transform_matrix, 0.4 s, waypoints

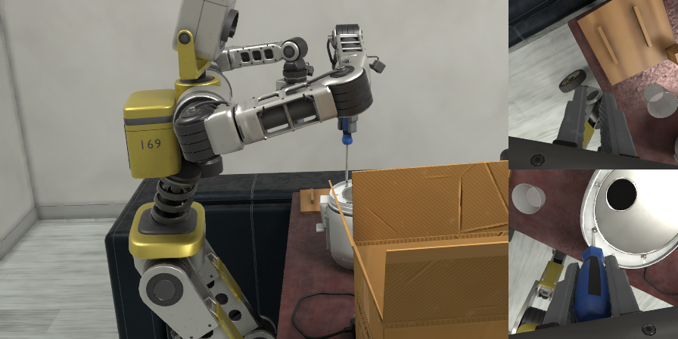R 380 42 324, -2 3 -100, 56 -83 -3, 24. L 291 391 243, -1 0 -100, 69 -73 0, 15. Base. Camera 128 -1618 817, 1 94 -33, 100 -4 -7
right matrix: 0.832 0.555 -0.021 0.380 0.555 -0.831 0.026 0.042 -0.003 -0.034 -0.999 0.324; gripper: 0.024
left matrix: 0.726 0.688 -0.007 0.291 0.688 -0.726 -0.001 0.391 -0.006 -0.004 -1.000 0.243; gripper: 0.015
base: 0.000 0.000 0.000

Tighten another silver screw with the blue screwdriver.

right matrix: 0.690 0.723 -0.022 0.380 0.724 -0.690 0.021 0.042 0.000 -0.031 -1.000 0.319; gripper: 0.000
left matrix: 0.726 0.688 -0.007 0.290 0.688 -0.726 -0.001 0.391 -0.006 -0.004 -1.000 0.243
